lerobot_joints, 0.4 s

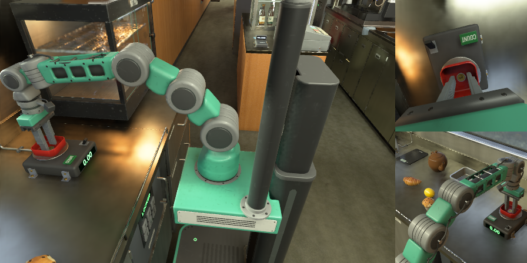R joints 0 41 9 54 0 76 0, 673 2 958, 0 0 -100, 0 100 0, 33. Torso joints 493. Camera 49 654 1517, 10 -82 -57, -99 -12 0
{"j1.pos": -0.2, "j2.pos": 40.5, "j3.pos": 9.3, "j4.pos": 54.0, "j5.pos": 0.0, "j6.pos": 76.2, "j7.pos": 0.1, "grip.pos": 30, "t1.pos": 493.4}

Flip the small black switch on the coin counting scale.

{"j1.pos": 1.8, "j2.pos": 27.6, "j3.pos": 11.8, "j4.pos": 65.0, "j5.pos": 0.0, "j6.pos": 75.6, "j7.pos": -1.8, "grip.pos": 10, "t1.pos": 493.4}
